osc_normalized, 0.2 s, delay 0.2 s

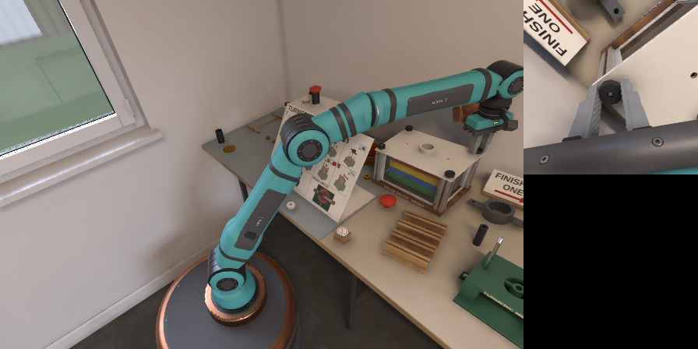R 871 -351 170, 1 2 -100, -94 35 -1, 23. Base. Camera -32 -697 754, 33 73 -60, 85 -51 -15

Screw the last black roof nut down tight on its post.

[0.002, 0.000, -0.003, -0.010, -0.010, 0.656, 0.37, 0.000, 0.000, 0.000]
